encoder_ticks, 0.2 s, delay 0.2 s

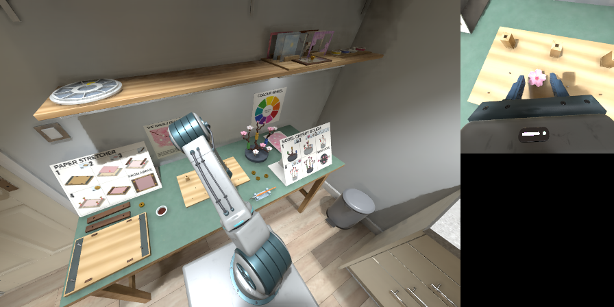R joints -16 53 -25 127 -39 -48 -153, 569 11 55, 61 24 -75, 35 -94 -1, 52. Torso joints 596. Camera -1 117 812, 66 -29 -69, -41 -91 0
1861,2646,1760,3493,1599,1498,312,52,596

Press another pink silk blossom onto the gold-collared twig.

1859,2687,1769,3458,1619,1495,312,52,596
